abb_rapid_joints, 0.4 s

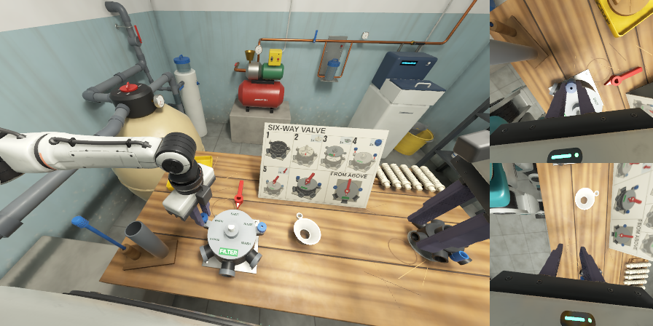R joints 117 75 -98 131 107 -99 -22, 320 -299 278, 0 0 -100, 98 -19 0, 42. L joints 81 48 -93 126 80 -86 153, 349 170 124, 0 0 -100, 96 -27 0, 24. Torso joints 397. Base. Head 9 46. Camera 149 13 587, 69 11 -72, 16 -99 0
T_ROB_R: MoveAbsJ [116.6,74.8,-97.8,130.6,106.9,-99.1,-22.3], vmax, fine, tool0;
T_ROB_R: g_MoveTo 42.1;
T_ROB_L: MoveAbsJ [81.3,48.2,-92.6,125.9,79.8,-86.1,152.5], vmax, fine, tool0;
T_ROB_L: g_MoveTo 24.1;
Set_torso [396.8];
Set_base [0.0,0.0,0.0];
Set_head [8.9,46.1];

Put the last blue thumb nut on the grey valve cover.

T_ROB_L: MoveAbsJ [80.2,48.0,-93.3,125.4,78.5,-85.3,152.4], vmax, fine, tool0;
T_ROB_L: g_MoveTo 0.0;
Set_base [-0.1,0.2,0.0];
